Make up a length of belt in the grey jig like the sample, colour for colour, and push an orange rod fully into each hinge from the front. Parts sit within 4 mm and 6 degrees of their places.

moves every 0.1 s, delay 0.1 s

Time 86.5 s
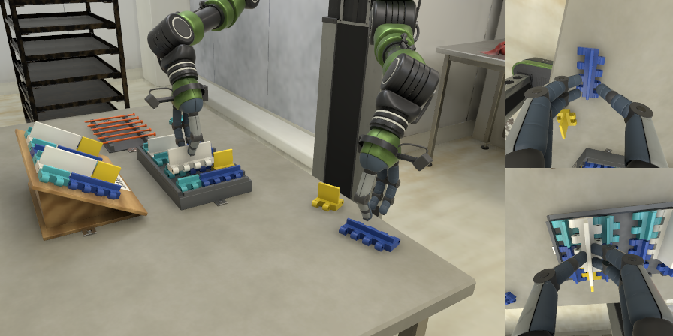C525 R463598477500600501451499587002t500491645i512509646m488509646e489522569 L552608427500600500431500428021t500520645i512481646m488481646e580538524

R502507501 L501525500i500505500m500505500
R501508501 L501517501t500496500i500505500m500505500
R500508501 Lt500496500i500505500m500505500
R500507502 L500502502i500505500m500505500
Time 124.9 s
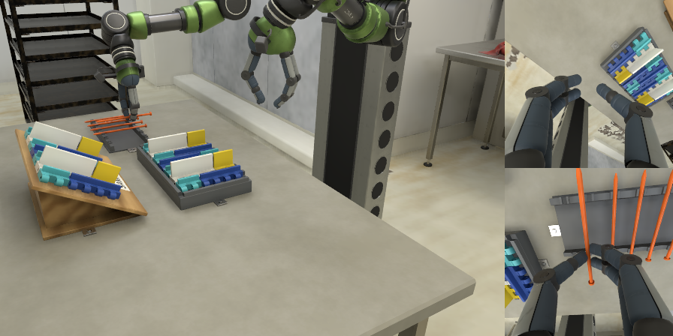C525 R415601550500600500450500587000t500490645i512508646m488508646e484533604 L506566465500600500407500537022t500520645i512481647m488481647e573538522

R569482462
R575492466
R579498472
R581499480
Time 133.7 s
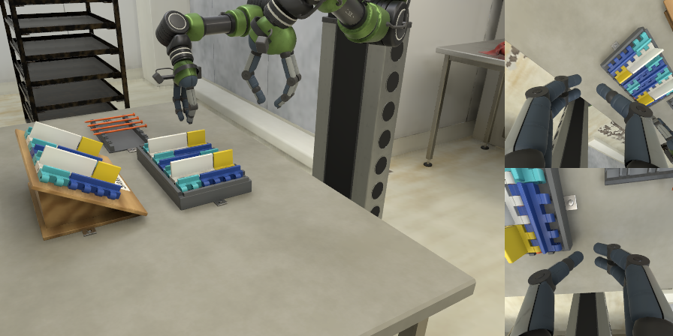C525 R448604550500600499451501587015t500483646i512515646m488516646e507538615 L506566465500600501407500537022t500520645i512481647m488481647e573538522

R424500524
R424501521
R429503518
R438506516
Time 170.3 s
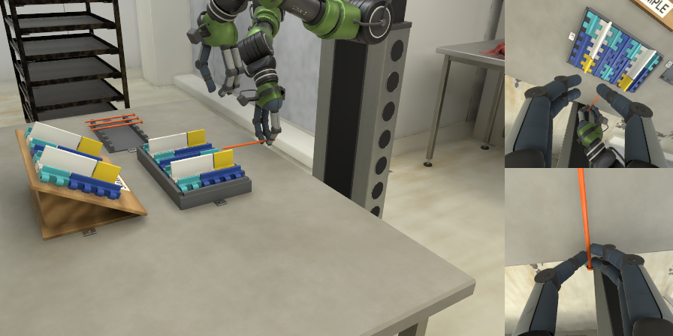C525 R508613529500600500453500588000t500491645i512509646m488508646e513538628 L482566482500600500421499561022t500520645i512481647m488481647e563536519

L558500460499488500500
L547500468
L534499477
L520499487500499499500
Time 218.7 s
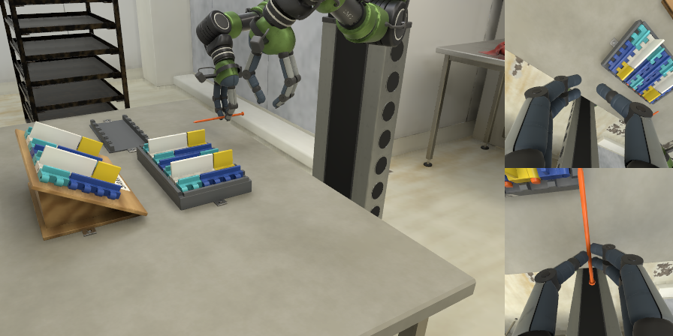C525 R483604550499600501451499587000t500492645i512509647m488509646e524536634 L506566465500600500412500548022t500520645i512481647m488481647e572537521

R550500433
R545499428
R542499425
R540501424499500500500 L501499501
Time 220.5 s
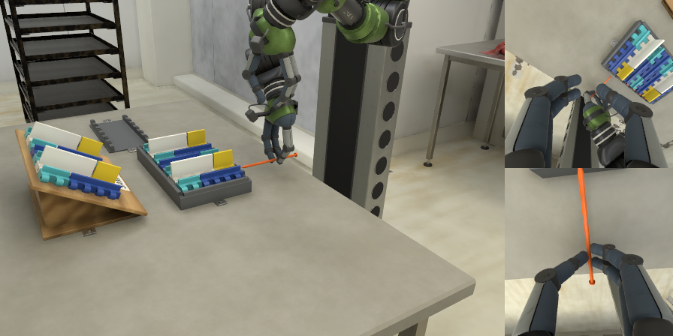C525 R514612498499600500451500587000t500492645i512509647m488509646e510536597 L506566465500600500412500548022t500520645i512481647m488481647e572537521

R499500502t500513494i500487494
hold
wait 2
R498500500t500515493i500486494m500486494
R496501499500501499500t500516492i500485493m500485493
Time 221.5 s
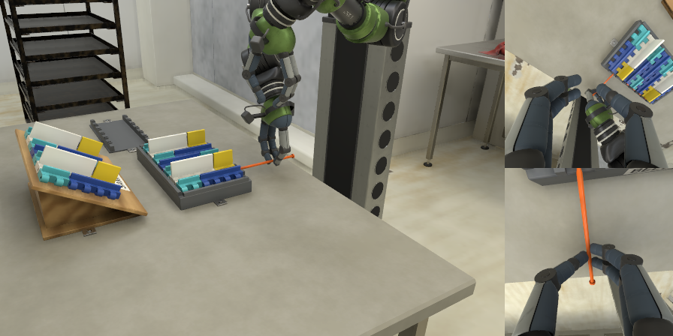C525 R511613497500600500452500588000t500492645i512509646m488509646e509536596 L506566465500600500412500548022t500520645i512481647m488481647e572537521

R491499496
R489498495
R486498494
R483498492
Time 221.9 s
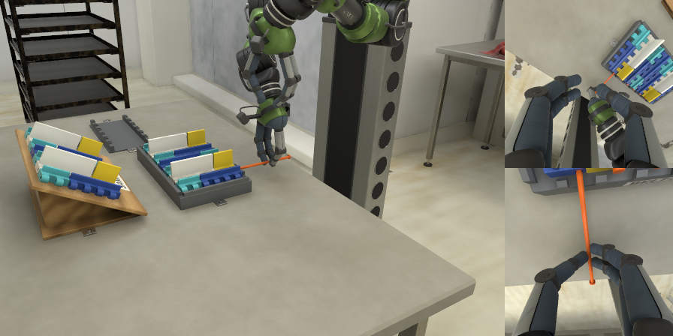C525 R509613496501600500452500588000t500492645i512509646m488509646e509536594 L506566465500600500412500548022t500520645i512481647m488481647e572537521

R480498490
R478499488
R478499488
R479499489
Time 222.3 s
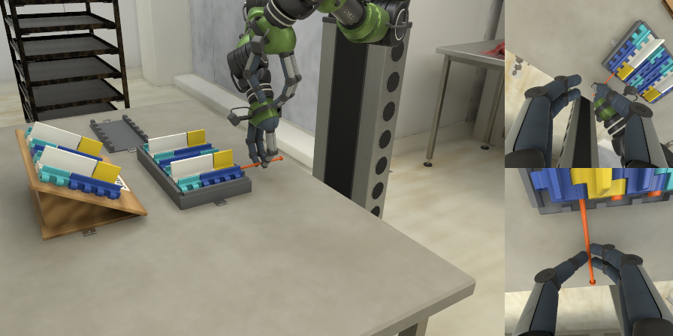C525 R503613493501600501452500587000t500492645i512509646m488509646e507535591 L506566465500600500412500548022t500520645i512481647m488481647e572537521

R482498491
R486498493
R490498495
hold
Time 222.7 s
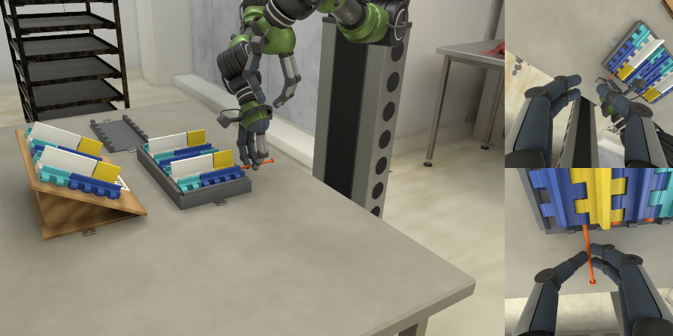C525 R498613490501600501452500587000t500492645i512508646m488509646e505533587 L506566465500600500412500548022t500520645i512481647m488481647e572537521

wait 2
R498499500
hold
Rt500508497i500492497m500492497
R500500501t500501500i500499500m500499500
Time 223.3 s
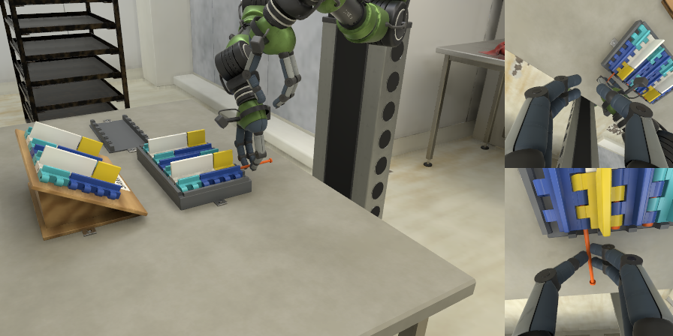C525 R497613489501600501452500588000t500492645i512508646m488509646e505533586 L506566465500600500412500548022t500520645i512481647m488481647e572537521

R501500502t500499500i500501500m500501500
R502500502t500498500i500503500m500503500
R508499506t500497499i500504499m500504499
R518499512t500492499i500508499m500508499
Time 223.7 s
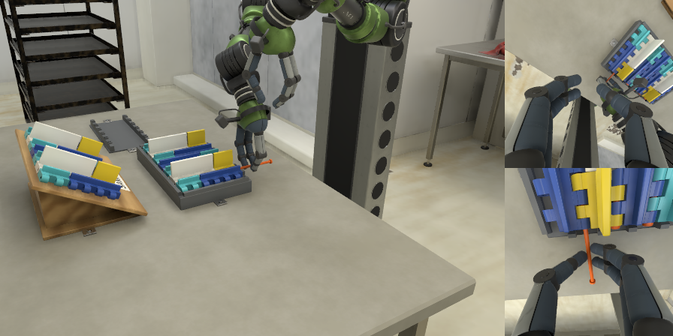C525 R498613490500600500452500588005t500489646i512511647m488512647e505533587 L506566465500600500412500548022t500520645i512481647m488481647e572537521

R529498519t500491500i500508500m500507500
R539498525500499501500
R542498524
R538498519i500501500
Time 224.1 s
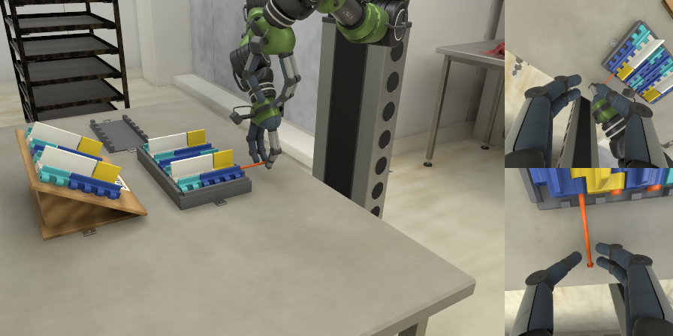C525 R507613495500600500451500587021t500480645i512519646m488518646e508535593 L506566465500600500412500548022t500520645i512481647m488481647e572537521

R528498507
R518499496
R508499489
R499499489
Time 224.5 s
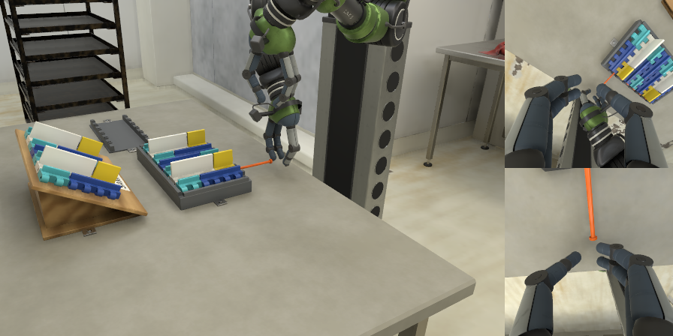C525 R516612497499600500451499587022t500480645i512519646m488519646e510536597 L506566465500600500412500548022t500520645i512481647m488481647e572537521

R492499491
R487499492
R483499491
R477498488
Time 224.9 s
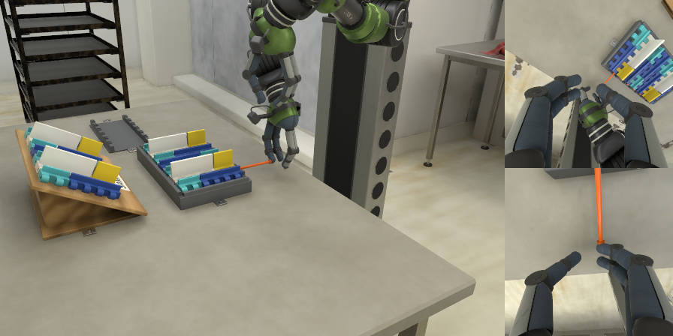C525 R514612494500600501451499587022t500480645i512519646m488519646e510535593 L506566465500600500412500548022t500520645i512481647m488481647e572537521

R473497485499500500500
R470498483
R469497482
R470497483
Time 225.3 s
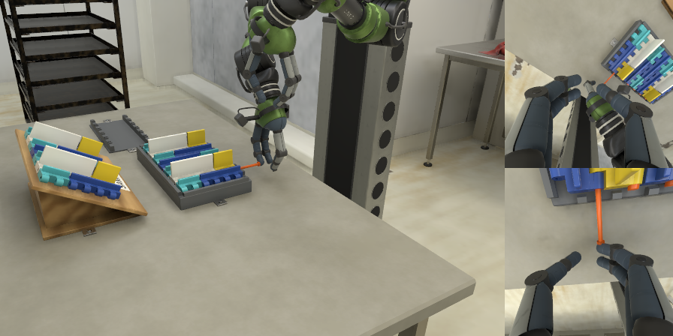C525 R507612490500600501451500587022t500480645i512519646m488519646e508534588 L506566465500600500412500548022t500520645i512481647m488481647e572537521

R472497485
R476497487
R480497489
R482498491
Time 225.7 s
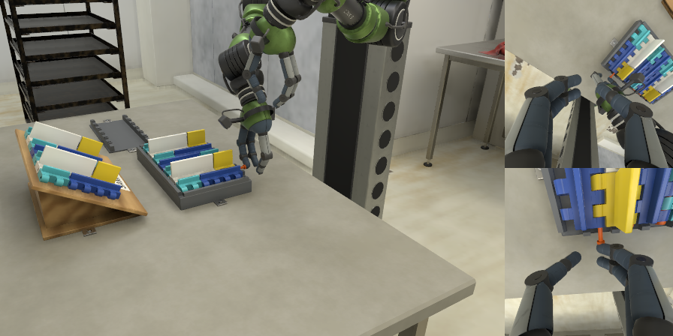C525 R499612485501600501451500587022t500480645i512519646m488519646e505531582 L506566465500600500412500548022t500520645i512481647m488481647e572537521

R485498493
Ri500499501
hold
hold
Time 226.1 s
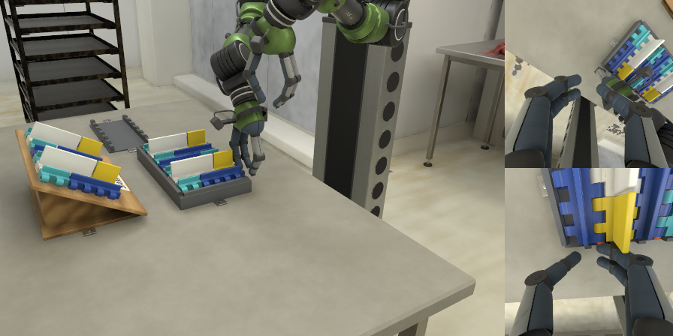C525 R495612483500600501451500587022t500480645i512519647m488519646e503530579 L506566465500600500412500548022t500520645i512481647m488481647e572537521

hold
hold
R502498501i500500499
R507496505
R514487509
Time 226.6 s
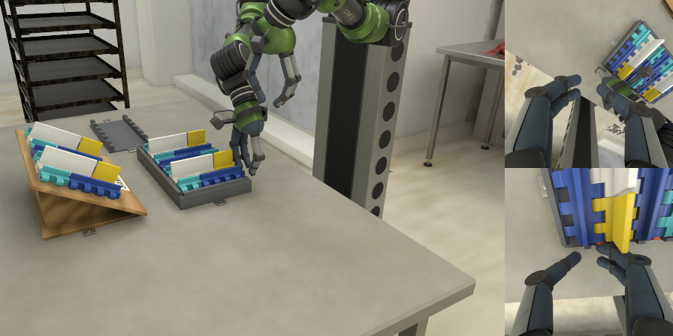C525 R495611483500600500451500587022t500480645i512519647m488519646e503530580 L506566465500600500412500548022t500520645i512481647m488481647e572537521

R519477516t500496500i500504499m500504500
R522466526t500488500i500512500m500512500
R524458536t500489500
R523455543
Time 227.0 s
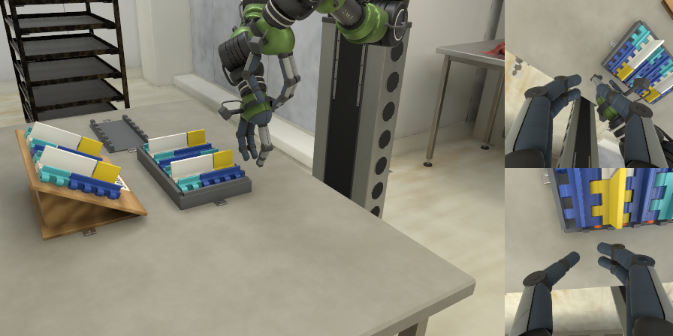C525 R500605487500600500451500587030t500476645i512523646m488523647e506533586 L506566465500600500412500548022t500520645i512481647m488481647e572537521

R521456546
R517464541
R513472533
R507483520
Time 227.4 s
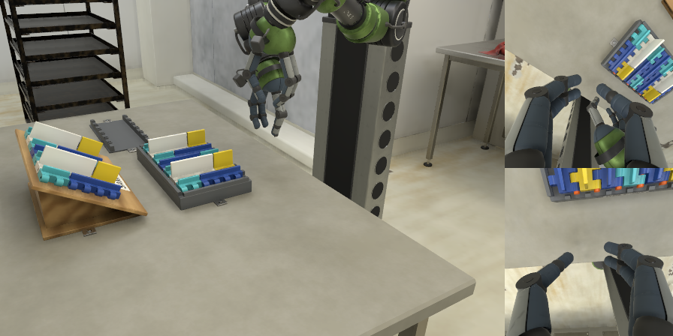C525 R508591500500600499451500587045t500468645i512530647m488530647e509537602 L506566465500600500412500548022t500520645i512481647m488481647e572537521

hold
hold
hold
hold
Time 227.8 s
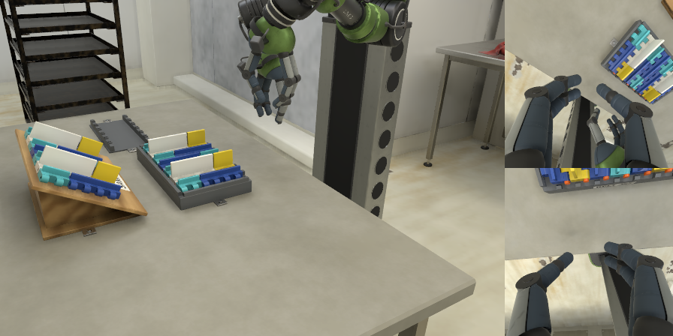C525 R509587505500600500451500587045t500468645i512530647m488531647e510538607 L506566465500600500412500548022t500520645i512481647m488481647e572537521

hold
hold
hold
hold
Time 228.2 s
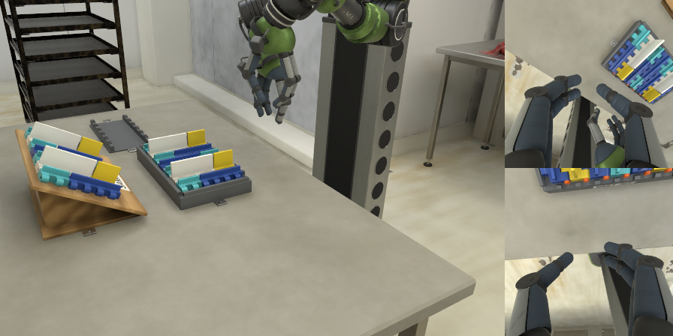C525 R509587505500600500451500587045t500468645i512530647m488531647e510538606 L506566465500600500412500548022t500520645i512481647m488481647e572537521

hold
hold
hold
hold
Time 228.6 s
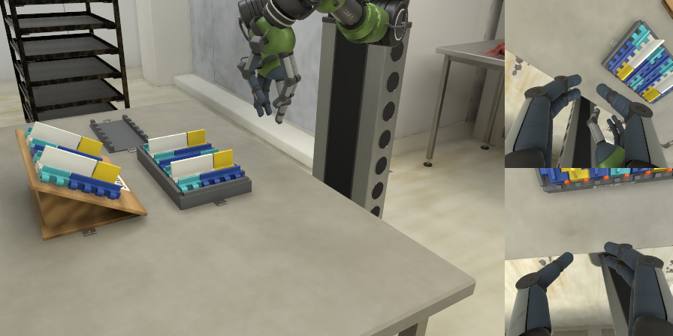C525 R509587505500600500451500587045t500468645i512530647m488531647e510538606 L506566465500600500412500548022t500520645i512481647m488481647e572537521

done
